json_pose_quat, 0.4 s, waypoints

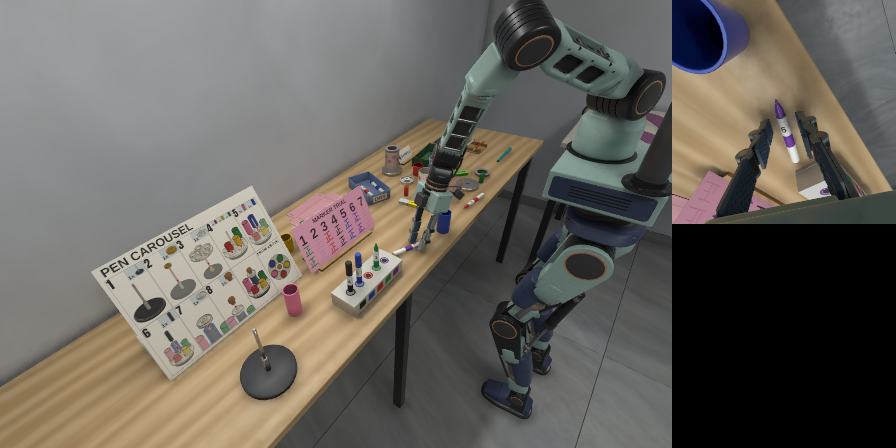R 372 278 787, 11 23 -97, -92 39 -1, 37. Base. Camera -34 1035 1491, 57 -57 -60, -74 -66 -8
{"arm": {"position": [0.372, 0.278, 0.787], "rotation": [0.110, -0.548, 0.827, 0.068], "gripper": 0.037}, "base": [0.000, 0.000, 0.000]}

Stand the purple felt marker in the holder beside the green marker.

{"arm": {"position": [0.372, 0.279, 0.785], "rotation": [0.111, -0.548, 0.826, 0.068]}}
